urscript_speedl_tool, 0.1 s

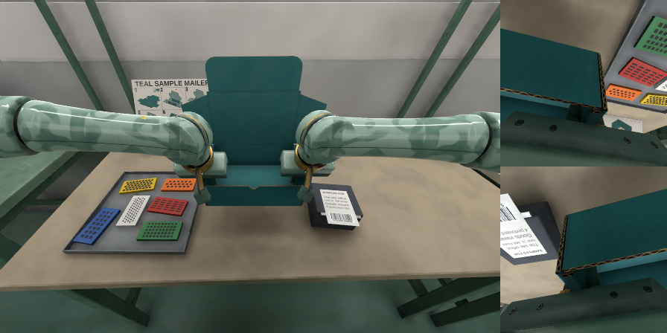R 127 355 361, 1 90 43, -100 0 1, 9. L -108 359 357, 2 91 42, -100 1 1, 9. Base. Head 0 41. Camera 1282, 0 66 76, 100 0 0

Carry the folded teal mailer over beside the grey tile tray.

speedl(in_tool([0.058, 0.001, 0.125, 0.00, 0.00, 0.00]), a=5) # right
rq_move(255) # right
speedl(in_tool([0.054, 0.003, 0.118, 0.00, 0.00, 0.00]), a=5) # left
rq_move(255) # left
set_base([0.000, 0.000, 0.00])
set_head([0.00, 0.00])
